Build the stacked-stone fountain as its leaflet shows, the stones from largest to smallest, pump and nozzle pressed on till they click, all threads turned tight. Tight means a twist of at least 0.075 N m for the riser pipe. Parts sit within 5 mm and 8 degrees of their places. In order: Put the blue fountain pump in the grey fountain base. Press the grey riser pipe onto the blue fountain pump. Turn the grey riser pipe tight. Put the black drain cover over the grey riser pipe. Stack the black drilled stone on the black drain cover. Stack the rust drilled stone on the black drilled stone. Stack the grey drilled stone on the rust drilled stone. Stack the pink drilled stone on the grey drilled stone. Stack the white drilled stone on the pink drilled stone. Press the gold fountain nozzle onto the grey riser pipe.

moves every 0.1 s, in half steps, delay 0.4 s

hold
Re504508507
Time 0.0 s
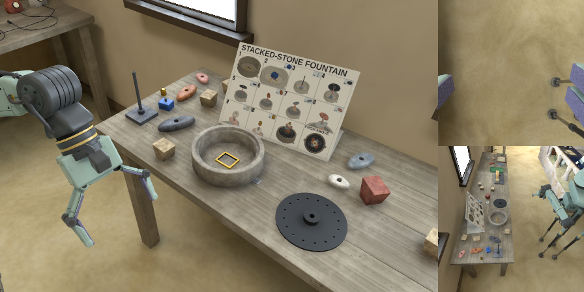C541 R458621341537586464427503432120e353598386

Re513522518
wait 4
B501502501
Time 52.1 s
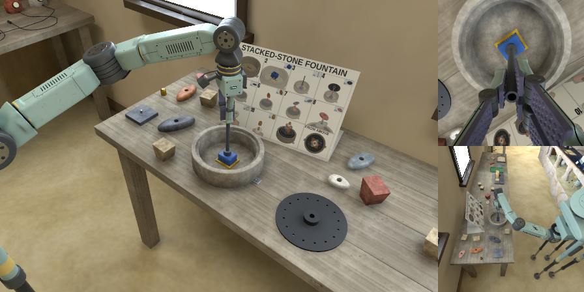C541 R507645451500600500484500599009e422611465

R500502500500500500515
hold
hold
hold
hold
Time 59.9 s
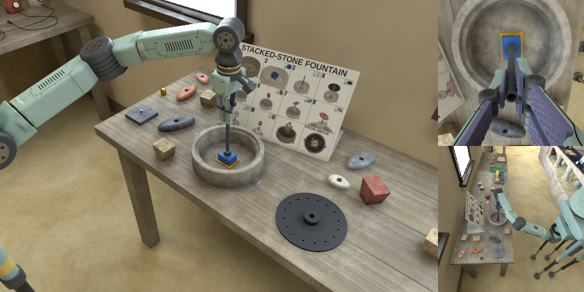C541 R507645451500600500426500433009e421608465

hold
R500500500500500500500
R500500500500500500531
hold
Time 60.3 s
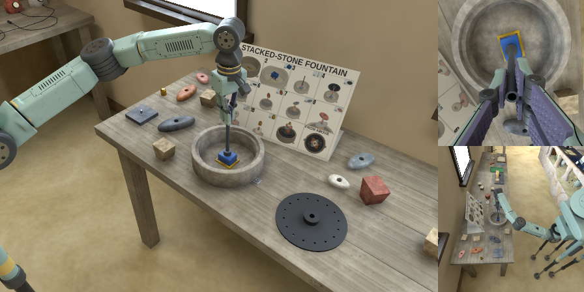C541 R507645451500600500416500446009e421608464

hold
hold
hold
hold
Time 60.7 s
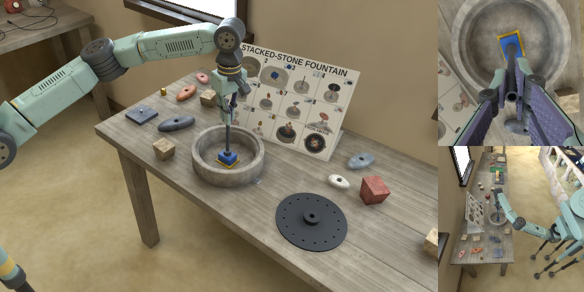C541 R507646451500600500416500445013e421608464

hold
hold
R500478500500500500526
R503456497499498499500
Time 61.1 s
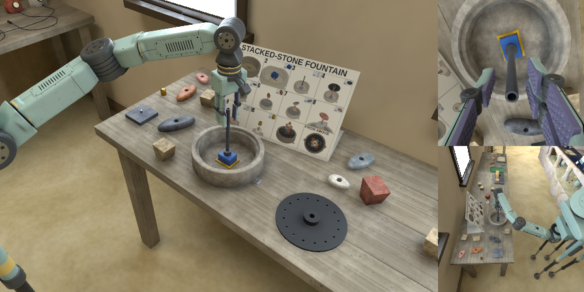C541 R507646451500600500416500446040e421608464

R517452480496492496500
R534464463491484494500
R550498446487478490500
R560534439487474487500
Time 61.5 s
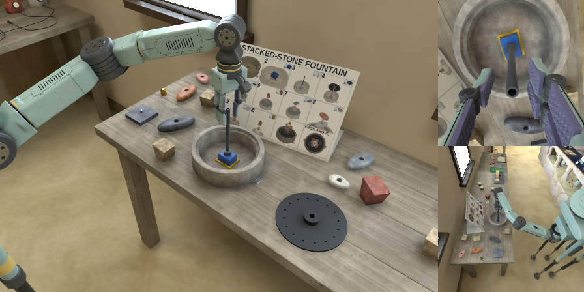C541 R508639450501600499417500444046e421606463

R564550434486472486500
R566550433486470486500
R566548433486470483500
R566548433487470482500
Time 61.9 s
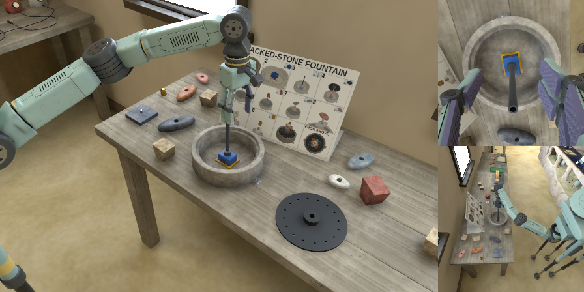C541 R517640440507599492426500433066e427607455

R566550433490470482500
R564548434490472482500
R564550431491472480500
R566550433491470480500
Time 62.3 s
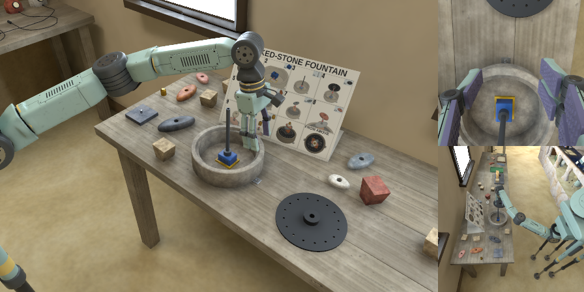C541 R531650426521597485443500418066e433613451

R566550433493470479500
R563550438493470479500
R559560440494474480500
R549566450497478483500
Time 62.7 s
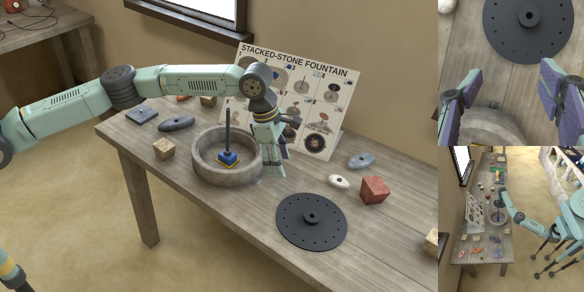C541 R546661411536592485462500408066e438620444

R536558463498484487500
R524540479498490490500
R510522490
R503508497500498497500
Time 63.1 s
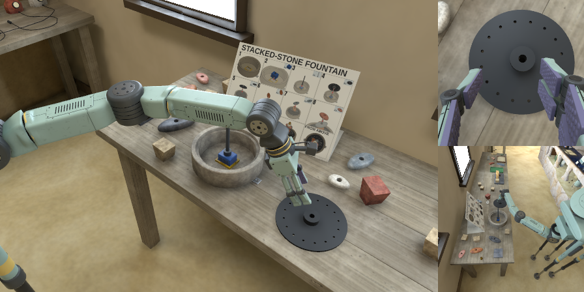C541 R559675397551586491482500402066e442626434

hold
hold
R508516494500494500500
R517530491500488500500
